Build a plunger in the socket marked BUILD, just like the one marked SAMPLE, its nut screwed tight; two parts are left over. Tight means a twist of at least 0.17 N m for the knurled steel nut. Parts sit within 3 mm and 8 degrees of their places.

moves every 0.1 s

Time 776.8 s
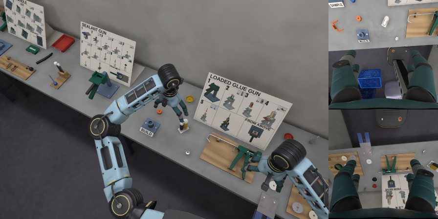C559 R579710305498600498415499553112t519434631i519566631m481566631r481434631e615689247 L495707374499600500583501445112t519566631i519434631m481434631r481566631e434684342

R500500499 L500499499
B501498503
B502494513
B504488525
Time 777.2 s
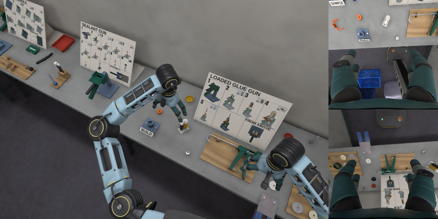C559 R578710307498600498414499551112t519434631i519566631m481566631r481434631e616689249 L493707374499600499585501447112t519566631i519434631m481434631r481566631e433684341

B506482537
B508477548
B510472558
B512469565
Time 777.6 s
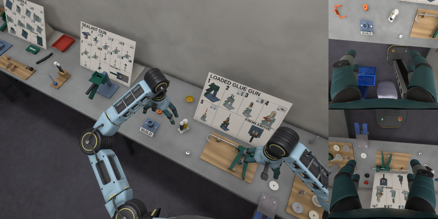C559 R577710314498600498408499540112t519434631i519566631m481566631r481434631e622689263 L484707370499600499591501459112t519566631i519434631m481434631r481566631e429684329

B513466571
B514465574
B514464576
R501499498 B514465575
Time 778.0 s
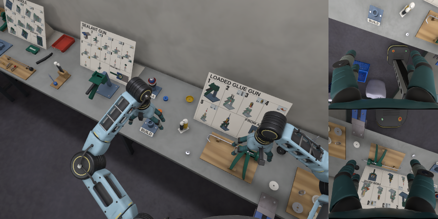C559 R573710328499600497402499518112t519434631i519566631m481566631r481434631e628689288 L470707361499600499598501480112t519566631i519434631m481434631r481566631e425684309

B513466572
B512469566
B510472559
L500500498 B508476550
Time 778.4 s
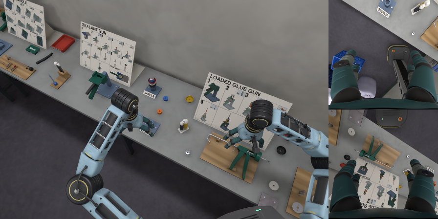C559 R566710339499600497400499496112t519434631i519566631m481566631r481434631e629689310 L458707349499600499600501502112t519566631i519434631m481434631r481566631e425684290

B507481540
B505486528
B502492515
hold
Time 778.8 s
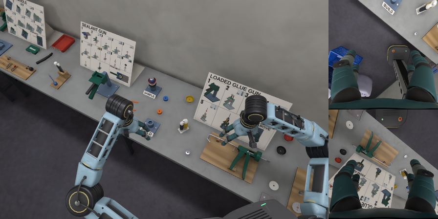C559 R564710343500600497401499489112t519434631i519566631m481566631r481434631e628689321 L455707345499600499600501509112t519566631i519434631m481434631r481566631e427685281

hold
hold
hold
hold
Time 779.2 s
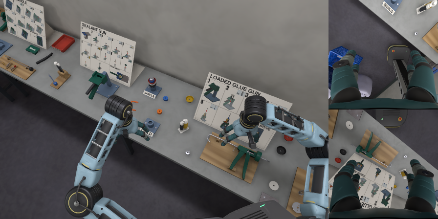C559 R563710343500600497401499489112t519434631i519566631m481566631r481434631e628689320 L455707345499600499600501509112t519566631i519434631m481434631r481566631e427684281

hold
hold
hold
R507502500500506500500t500504500i500496500m500496500r500504500e507497497
R516506502500513500500t500512500i500488500m500488500r500512500e517493492
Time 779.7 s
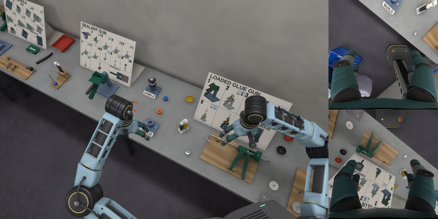C559 R564710343500600497400499490112t519435631i519565631m481565631r481435631e629688320 L455707345499600499600501509112t519566631i519434631m481434631r481566631e427684281

R530512506500522500500t500512500e531488484
R541517508500530500500t500511500i500489500m500489500r500511500e540486477
R551521511500535500500t500511499i500490499m500490499r500510499e544488472
R557523512500537500500t500511500i500489500m500489500r500511500e544496470
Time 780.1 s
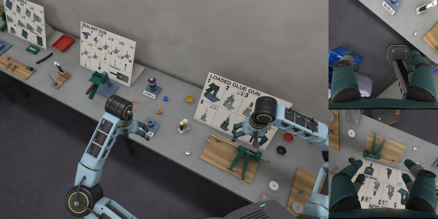C559 R576715345499600497402500520085t519450631i519552631m481552631r481449631e640684313 L455707345499600499600501509112t519566631i519434631m481434631r481566631e427685281

R560524512500538500500t500511500i500489500m500489500r500511500
R561525512500538500500t500512500i500488500m500488500r500512500
R561525513500537500500t500512500i500489500m500489500r500511500
R561526513500537499500t500512500i500489500m500489500r500511500
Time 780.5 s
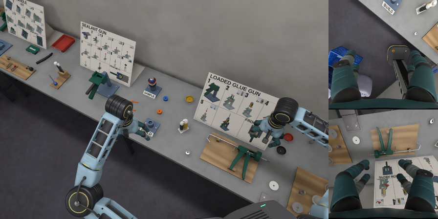C559 R593723348497600498417499556061t519463631i519540631m481540631r481460631e653688302 L455707345499600499600501509112t519566631i519434631m481434631r481566631e427685281

R561526513500537499500t500505500i500488500m500488500r500512500
R561525512500538499500t500505500i500495500m500495500r500505500
R561526512500538499500t500503500i500494500m500494500r500506500
R561526512501538499500t500505499i500494499m500494499r500506499
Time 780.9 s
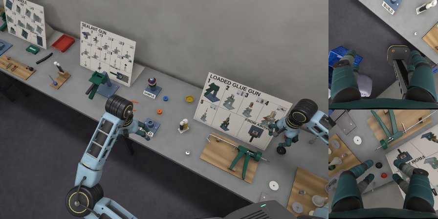C559 R616732351497600499453500588041t519472631i519529631m481529631r481471631e661693292 L455707345499600499600501509112t519566631i519434631m481434631r481566631e427685281

R562526513501537499500t500512497i500482495m500482495r500518495
R561526513501537499500t500505499i500493498m500493498r500508498
R561525513500537499500t500497501i500503501m500503501r500497501
R560525513500538499500i500508502m500508502
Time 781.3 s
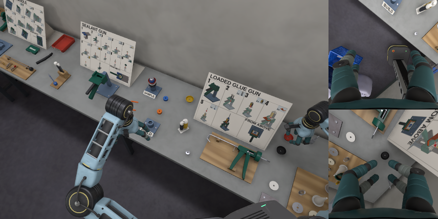C559 R636741355497600500495500600025t519479630i519520629m481520629r481481629e665696285 L455707345499600499600501509112t519566631i519434631m481434631r481566631e427685281

R560525513500538499500
R560525513501538499500
R560526512501537499500r500499500
R560527512501537499500
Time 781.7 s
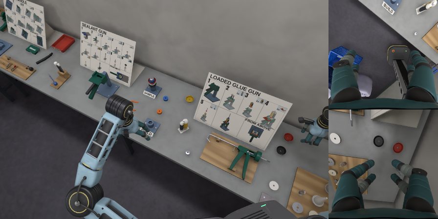C559 R656750359497600501538501593036t519474631i519526631m481526631r481474631e666698284 L455707345499600499600501509112t519566631i519434631m481434631r481566631e427685281

R559528512501537499500
R557529512501537498500e492503515 Le501500502
R550528511501537498500
R541525509501535498500
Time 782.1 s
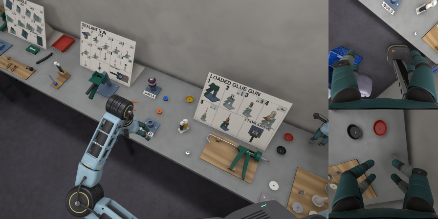C559 R675760362498600501573501568036t519474631i519526631m481526631r481474631e664699288 L455707345499600499600501509112t519566631i519434631m481434631r481566631e427685281

R528521507501528499500
R518517504501520499500
R508510502501512499500
hold
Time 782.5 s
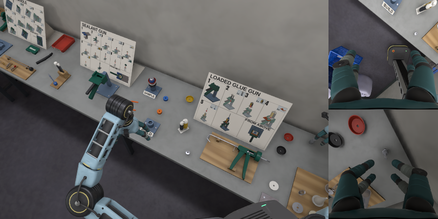C559 R683766364499600502588500547036t519474631i519526631m481526631r481474631e662701292 L455707345499600499600501509112t519566631i519434631m481434631r481566631e427685281

hold
hold
hold
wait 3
R498498499
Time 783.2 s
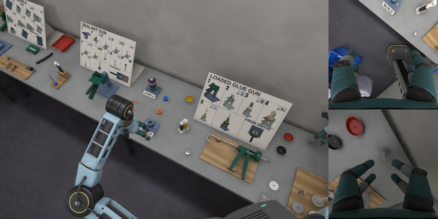C559 R683767364499600502590499544036t519474631i519526631m481526631r481474631e662701292 L455707345499600499600501509112t519566631i519434631m481434631r481566631e427685281

hold
hold
hold
R501504499
R503511500
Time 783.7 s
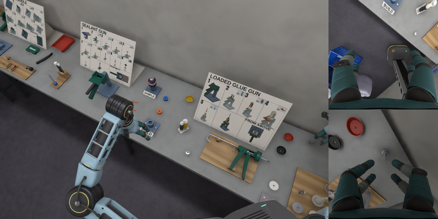C559 R683767364499600503590499544036t519474631i519526631m481526631r481474631e662701292 L455707345499600499600501509112t519566631i519434631m481434631r481566631e427685281

R503521501
R503529501
R501533501
R501532500
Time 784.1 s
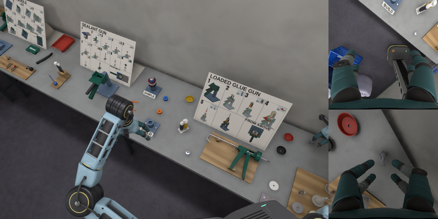C559 R684774365499600502590500544036t519474631i519526631m481526631r481474631e660705295 L455707345499600499600501509112t519566631i519434631m481434631r481566631e427685281

R500525499
R500517498
R499509498
hold
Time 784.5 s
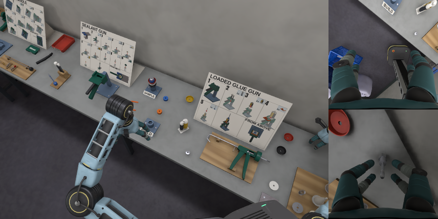C559 R684783365499600502590500544036t519474631i519526631m481526631r481474631e658707296 L455707345499600499600501509112t519566631i519434631m481434631r481566631e427685281

R500501499
hold
hold
hold
Rt500505500i500496500m500496500r500505500
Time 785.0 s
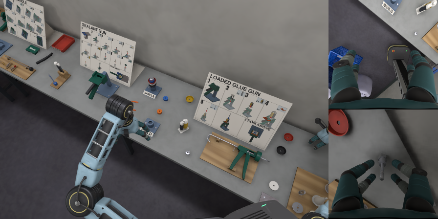C559 R685783365499600502590499544036t519474631i519526631m481526631r481474631e658708296 L455707345499600499600501509112t519566631i519434631m481434631r481566631e427685281

hold
Rt500505500i500496500m500496500r500505500
Rt500505500i500496500m500496500r500505500
Rt500505500i500496500m500496500r500505500
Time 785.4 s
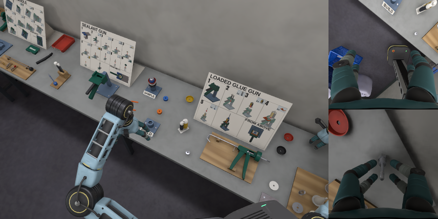C559 R685783365499600503590499544026t519480631i519522631m481522631r481479631e658708296 L455707345499600499600501509112t519566631i519434631m481434631r481566631e427685281

Rt500505500i500496500m500496500r500505500
Rt500505500i500496500m500496500r500505500
Rt500505500i500496500m500496500r500505500
Rt500505500i500496500m500496500r500505500
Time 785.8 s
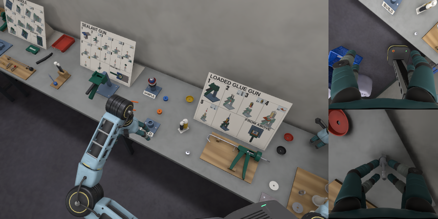C559 R685783365499600503590499544015t519486631i519517631m481517631r481485631e658708296 L455707345499600499600501509112t519566631i519434631m481434631r481566631e427685281

Rt500506500i500496500m500496500r500505500
Rt500501500i500501500m500496500r500505500
Rm500496500r500505500
Rt500499499m500496500r500505500
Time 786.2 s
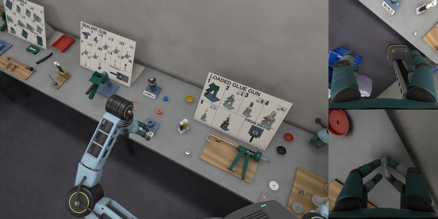C559 R685783365499600503590499544013t519488632i519517631m481513631r481491631e658708296 L455707345499600499600501509112t519566631i519434631m481434631r481566631e427685281

Rm500496500r500505500
Rm500496500
Rt500503499i500497499m500498499r500503498
Rt500507498i500490497m500493497r500508496
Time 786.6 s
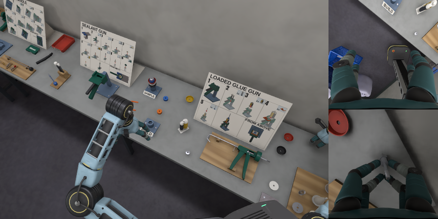C559 R685783365499600502590499544014t519488631i519517631m481509631r481495631e658708296 L455707345499600499600501509112t519566631i519434631m481434631r481566631e427685281

Rt500511495i500485494m500487493r500514492
Rt500509497i500486495m500489495r500512494
Rt500509497m500489495
Ri500486495m500489495r500512494
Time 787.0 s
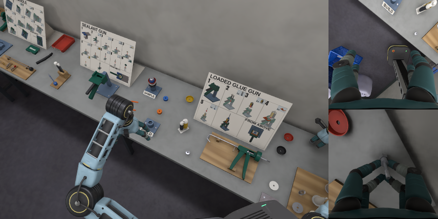C559 R685783365499600502590499544010t519490631i519515630m481508630r481496630e658708296 L455707345499600499600501509112t519566631i519434631m481434631r481566631e427685281

Rt500509496m500488494
R499498499i500485494
R499494499r500513493
R499488498m500487494
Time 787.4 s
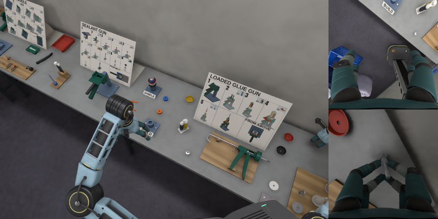C559 R685783365499600502590499544009t519490630i519515631m481508630r481497630e658707296 L455707345499600499600501509112t519566631i519434631m481434631r481566631e427685281

R497477498t500509496i500484494
R494467497
R485455495500498500500
R476448491500496500500
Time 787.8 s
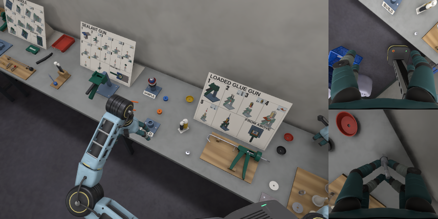C559 R683774364500600503589499545009t519490630i519515631m481508630r481497630e661704292 L455707345499600499600501509112t519566631i519434631m481434631r481566631e427685281

R464447486500493500500
R455451483500490500500
R447457481499488501500
R442464480499488501500
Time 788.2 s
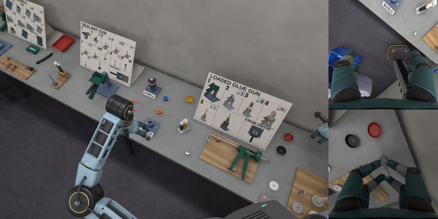C559 R669757360500600503585498553009t519490630i519515631m481508630r481497630e666699284 L455707345499600499600501509112t519566631i519434631m481434631r481566631e427685281

R439470479499488501500
R437474478499488501500e503493494 Le501499501
R436477478499488501500
R436478478499488501500
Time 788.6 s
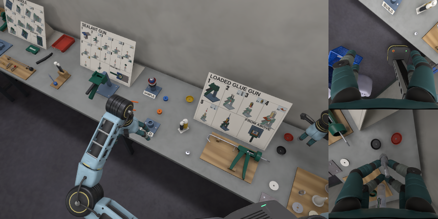C559 R649748355500600503576498565009t519490630i519515631m481508630r481497630e667697280 L455707345499600499600501509112t519566631i519434631m481434631r481566631e427684281

R435479477499488501500
R436479478499487501500
R442482479499488501500
R451485483499488501500
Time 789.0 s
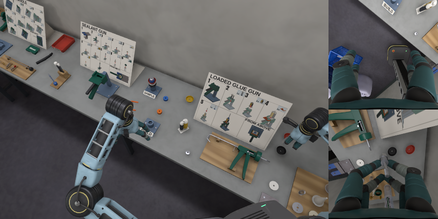C559 R630742349499600503568498574009t519490630i519515631m481508630r481497630e666696283 L455707345499600499600501509112t519566631i519434631m481434631r481566631e427684281

R464488487499491501500
R474491491499493501500
R485495494
hold
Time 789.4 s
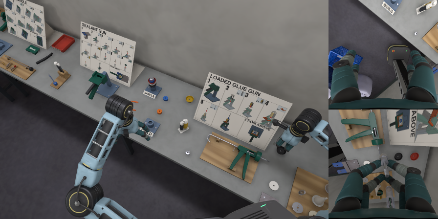C559 R618739346499600502560499580008t519490630i519515631m481508630r481497630e664695287 L455707345499600499600501509112t519566631i519434631m481434631r481566631e427684281

hold
hold
R500499499
hold
B501502499
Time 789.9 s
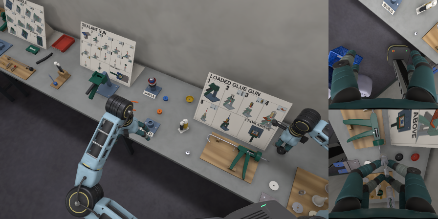C559 R617739345498600502559500581008t519490630i519515631m481508630r481497630e664695287 L455707345499600499600501509112t519566631i519434631m481434631r481566631e427684281

B505508497
B510517493
B515526489
B520534485
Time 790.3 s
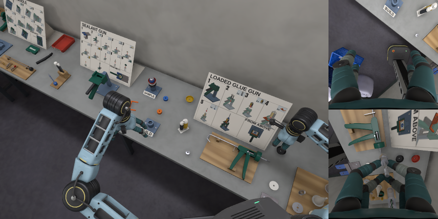C559 R614739347498600502561500580008t519490630i519515631m481508630r481497630e658695288 L453707348499600499600501508112t519566631i519434631m481434631r481566631e421684287

B525541482
B528547480
B531552478
B533555476
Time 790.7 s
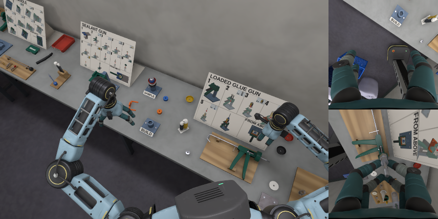C559 R598739353498600502566500575008t519490630i519515631m481508630r481497630e640695291 L437707366499600499600501501112t519566631i519434631m481434631r481566631e403684305

B535556475
B535557476
B534556476
B533554477
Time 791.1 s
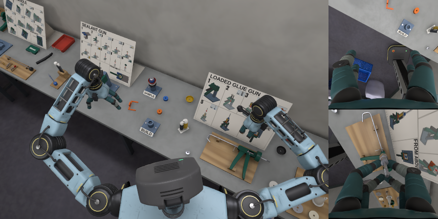C559 R581739363499600502571500570008t519490630i519515631m481508630r481497630e618695297 L420707387499600499600501494112t519566631i519434631m481434631r481566631e383684328

B530550478
B527545481
B523538483
B519531486
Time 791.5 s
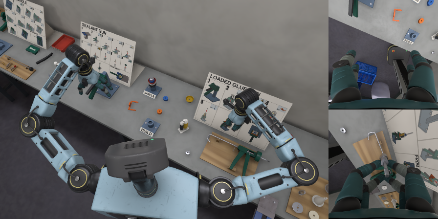C559 R567738371499600502575499566008t519490630i519515631m481508630r481497630e601695303 L408707405499600499599501488112t519566631i519434631m481434631r481566631e368684348

B514523490
B509515494
hold
hold
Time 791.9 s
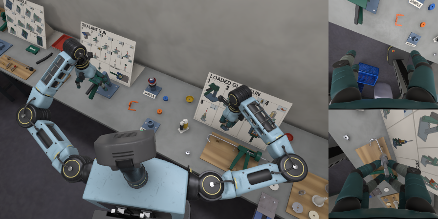C559 R563738374499600502577500564008t519490630i519515631m481508630r481497630e595695305 L405707411499600499599501486112t519566631i519434631m481434631r481566631e363684356

hold
hold
hold
hold
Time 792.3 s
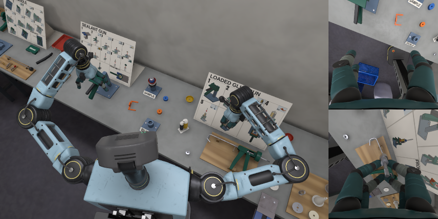C559 R563739373499600502577500564008t519490630i519515631m481508630r481497630e595695305 L406707411499600499599501486112t519566631i519434631m481434631r481566631e363684355

hold
hold
hold
hold
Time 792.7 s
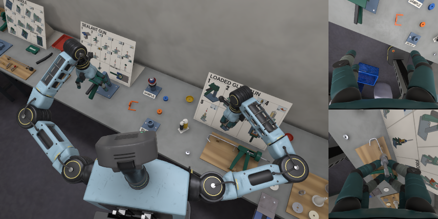C559 R563739373499600502577500564008t519490630i519515631m481508630r481497630e595695305 L406707411499600499599501486112t519566631i519434631m481434631r481566631e363684355

hold
R493500500500501500500 L501503497499498493500t500494500i500506500m500506500r500494500
R484502501500503500500 L503506495498496484500t500488500i500512500m500512500r500488500e489504488
R470504504500505500500 L507513491496494472500t500488500i500512500m500512500r500488500e481512480
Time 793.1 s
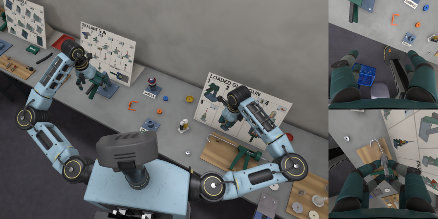C559 R561739374499600502577500563008t519490630i519515631m481508630r481497630e595695306 L406708410505600498599494487105t519560631i519439631m481439631r481561631e362685354

R457505506500506500500 L510519488495492463500t500489500i500511500m500511500r500489500e475518471
R446507508501507500500 L514524485493491456500t500489500i500511500m500511500r500489500e473527467
R440509509501508500500 L516527484491490453500t500489500i500511500m500511500r500489500
R437510509501508500500 L518528483489491453500t500489500i500511500m500511500r500489500
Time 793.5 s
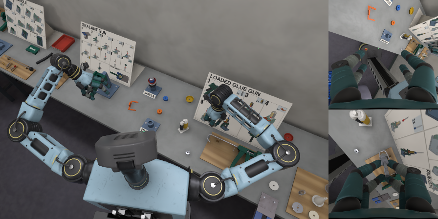C559 R543742378500600502583499556008t519490630i519515631m481508630r481497630e592695317 L413716405554584490584446501074t519544631i519454631m481454631r481546631e353693345

R436510509500508501500 L519529482488492453500t500496500i500509500m500509500r500491500
R436510510501508501500 L520529482487492453500t500496500i500504500m500504500r500496500
R436510510501508501500 L520529483487493453500t500499500i500500499m500500499r500500499
R436510510501508501500e461499543 L517527485486494454500t500491499i500511499m500511499r500489499
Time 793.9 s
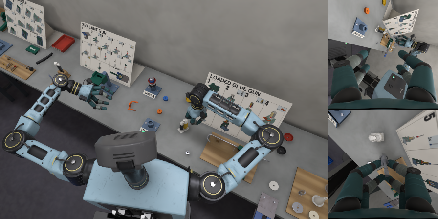C559 R522745382500600502588499548008t519490630i519515631m481508630r481497630e583695333 L421725399589543484545413518063t519539631i519460631m481460631r481541631e348699334

R436510509501508501500 L515525487486495457500t500498500i500502500m500502500r500498500
R437510509501508501500 L511519491488496465500t500491499i500515499m500515499r500485499
R437509509501508501500 L508513494492497474500t500503500i500497500m500497500r500503500
R436510510501509501500 L504507496496498485500
